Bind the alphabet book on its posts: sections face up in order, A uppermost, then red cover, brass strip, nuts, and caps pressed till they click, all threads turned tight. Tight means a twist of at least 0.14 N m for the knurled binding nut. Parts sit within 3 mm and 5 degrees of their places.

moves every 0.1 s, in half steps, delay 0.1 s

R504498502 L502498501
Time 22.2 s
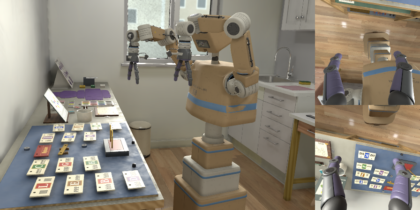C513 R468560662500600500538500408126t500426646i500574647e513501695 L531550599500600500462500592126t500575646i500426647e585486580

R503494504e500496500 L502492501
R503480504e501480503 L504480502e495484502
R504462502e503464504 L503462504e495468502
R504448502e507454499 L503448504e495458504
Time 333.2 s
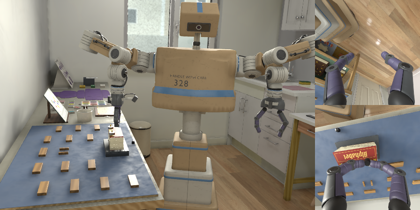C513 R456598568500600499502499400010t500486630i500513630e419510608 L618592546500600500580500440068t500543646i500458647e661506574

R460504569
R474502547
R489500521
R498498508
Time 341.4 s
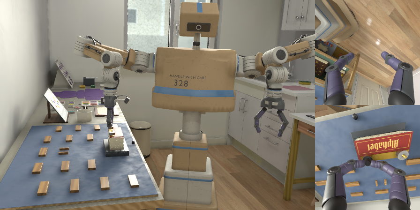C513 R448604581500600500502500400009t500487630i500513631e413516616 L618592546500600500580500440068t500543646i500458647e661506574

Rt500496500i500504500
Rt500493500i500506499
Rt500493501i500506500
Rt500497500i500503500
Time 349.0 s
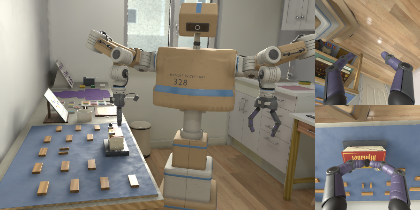C513 R457598566501600500517500401010t500486629i500512630e430509609 L611592546500600500574500433068t500543646i500458647e656506570

R472498459
R487500482
hold
hold
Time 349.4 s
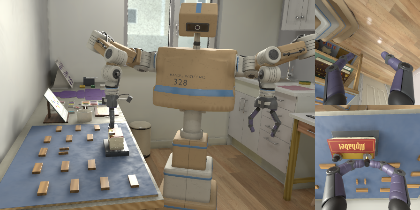C513 R454598560501600500517500401010t500486629i500512630e432510607 L611592546500600500574500433068t500543646i500458647e656506570

hold
hold
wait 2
R499506502
R499514502
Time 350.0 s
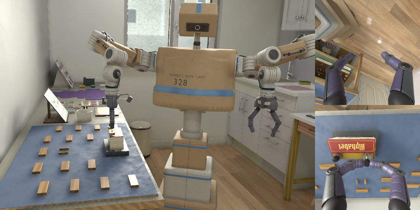C513 R454599560501600500517500401010t500486629i500512630e432510607 L611592546500600500574500433068t500543646i500458647e656506570

R501516503
R501512503
R502508501
R502506501
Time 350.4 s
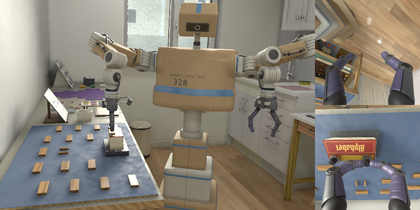C513 R454602560500600500517500401010t500486629i500512630e432512606 L611592546500600500574500433068t500543646i500458647e656506570

R501502503
hold
hold
R499500502t500508496i500488494
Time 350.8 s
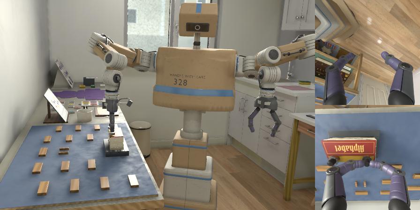C513 R454603560501600500517500401010t500486629i500512630e431512606 L611592546500600500574500433068t500543646i500458647e656506570

R499504502
R499502502t500503499i500496498
R501498503t500499500i500501500
Rt500496500i500504500
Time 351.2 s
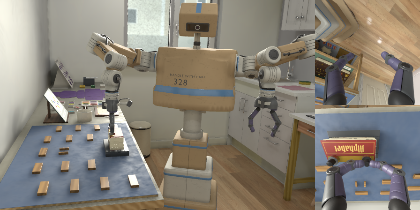C513 R454603560500600500517500401010t500485629i500512630e431513605 L611592546500600500574500433068t500543646i500458647e656506570

Rt500495500i500505500
R499490502
R501482503t500499500i500503500e507486499
R501478503499500502500
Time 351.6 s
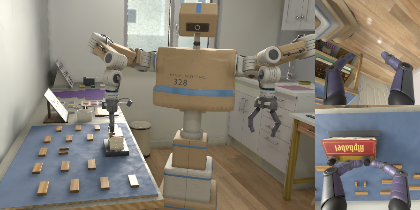C513 R454602560501600500517500401020t500481629i500517630e432511606 L611592546500600500574500433068t500543646i500458647e656506570

R501478503t500507501i500496501
Rt500506501
hold
Rt500503500i500495500
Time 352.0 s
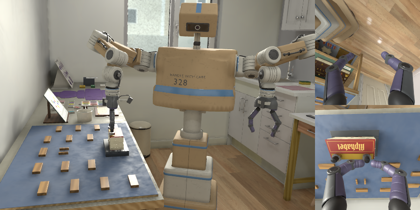C513 R454599560500600500517500401011t500487630i500514631e432510606 L611592546500600500574500433068t500543646i500458647e656506570

R501498503t500503500i500494500
Rt500503500
Rt500504500i500494500
Rt500504500i500495500
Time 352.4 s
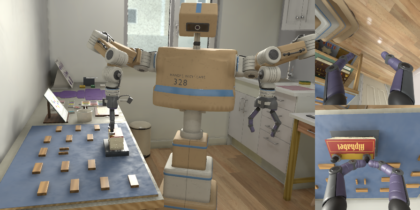C513 R454599560500600500517500401001t500490630i500508631e432510606 L611592546500600500574500433068t500543646i500458647e656506570

R501500503t500504500
R501504503t500500499i500499499
R501510503t500502498i500495497
R499514502t500504497i500492495
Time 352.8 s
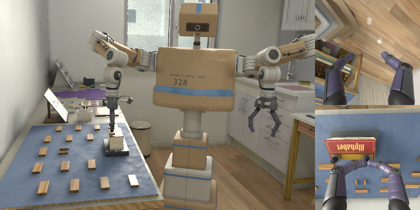C513 R454600560500600500517500401000t500492629i500505630e432510606 L611592546500600500574500433068t500543646i500458647e656506570

R498518504t500509495i500485491
R500524504t500513492i500480486
R498528504t500513493
R498524504i500480488
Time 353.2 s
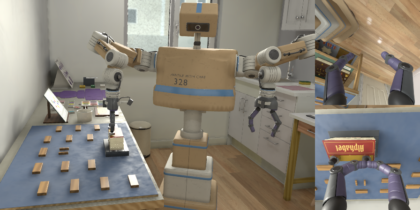C513 R454601560500600499517499401000t500493626i500504627e432511605 L611592546500600500574500433068t500543646i500458647e656506570

Rt500512495
hold
hold
R498514504
R498504504i500481489
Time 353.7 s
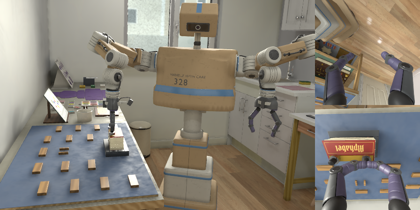C513 R454601560500600499517499401000t500493626i500504627e432511605 L611593546500600500574500433068t500543646i500458647e656506570

R498496504t500506498i500488494
R498490504t500496501i500503500
R500490504t500488504i500514502
Ri500514502
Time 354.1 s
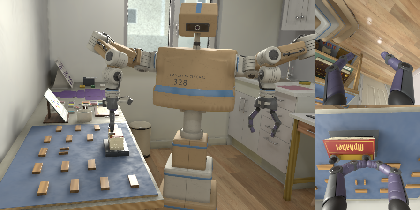C513 R454600560500600500517500401002t500489629i500507629e432510606 L611593546500600500574500433068t500543646i500458647e656506570

Rt500492502
hold
R499504502t500499499
R499512502i500501500
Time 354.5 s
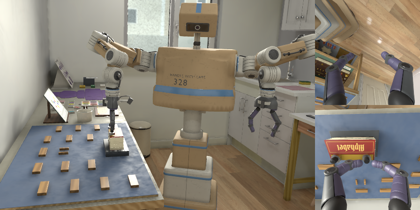C513 R454600560500600500517500401020t500481630i500518631e432511606 L611592546500600500574500433068t500543646i500458647e656506570

R501516503
R501514503t500506500i500495500
R499508502
R498504504i500495500
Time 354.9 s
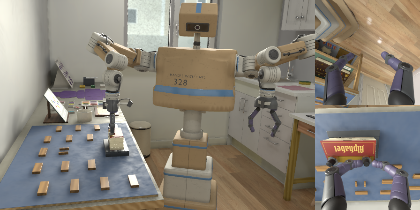C513 R454604560500600500517500401014t500484630i500515631e432512605 L611592546500600500574500433068t500543646i500458647e656506570

Rt500498500i500495500
Rt500498499i500499499
Rt500504497i500492495
R501498503t500511494i500485490
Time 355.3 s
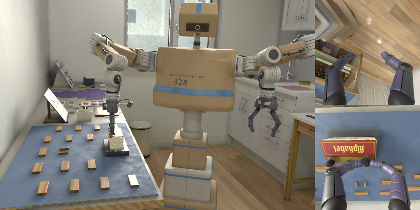C513 R454604560500600500517500401012t500484629i500512630e432513605 L611593546500600500574500433068t500543646i500458647e656506570

Rt500514492i500481487
Ri500482488
R501494503t500513493i500480488
R501490503
hold
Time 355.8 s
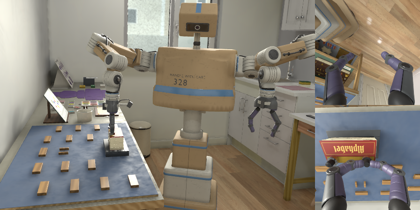C513 R454604560500600500517500401009t500486629i500512630e432512605 L611592546500600500574500433068t500543646i500458647e656506570

Rt500513492i500480486
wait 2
R501498503t500507496i500489493
R501500503t500500501i500499500
R501500503t500498500i500502500
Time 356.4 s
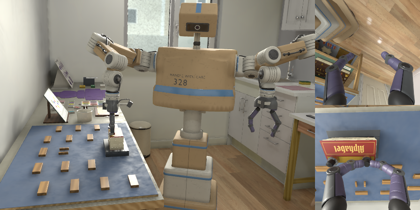C513 R454604560500600500517500401010t500485630i500512631e432513605 L611592546500600500574500433068t500543646i500458647e656506570

Rt500496500i500504500
Rt500493499i500508499
Ri500508500
Rt500498500i500504500
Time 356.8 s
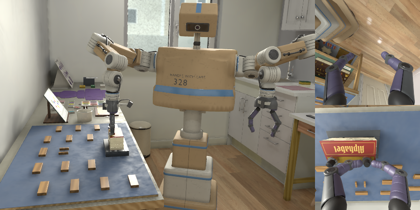C513 R454604560500600500517500401023t500479630i500519631e432513605 L611592546500600500574500433068t500543646i500458647e656506570

Rt500501500
R499496502
R499486502
R501472503
R501452503
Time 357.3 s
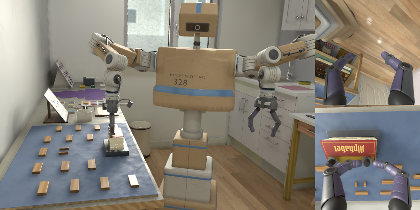C513 R454602560500600500517500401024t500480630i500520631e432511606 L611592546500600500574500433068t500543646i500458647e656506570

R501436503e511462510
R501444503
R501460503
R501480503
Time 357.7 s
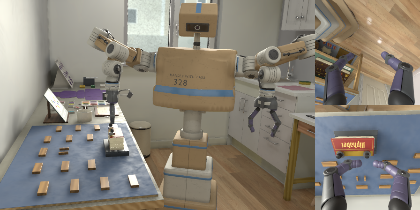C513 R454592560500600499517500401024t500480630i500520631e433505608 L611592546500600500574500433068t500543646i500458647e656506570

hold
hold
hold
hold
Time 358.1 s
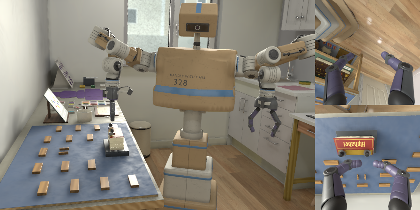C513 R454590560500600500517500401024t500480630i500520631e433505608 L611592546500600500574500433068t500543646i500458647e656506570

hold
hold
hold
hold
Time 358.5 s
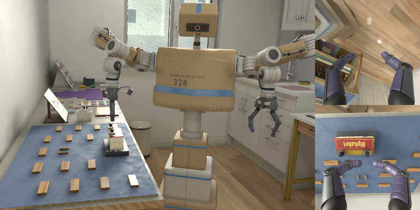C513 R454590560500600500517500401024t500480630i500520631e433505608 L611592546500600500574500433068t500543646i500458647e656506570

hold
hold
hold
hold
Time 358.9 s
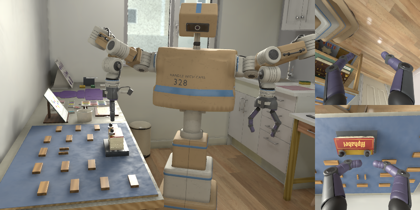C513 R454590560500600500517500401024t500480630i500520631e433505608 L611592546500600500574500433068t500543646i500458647e656506570

done
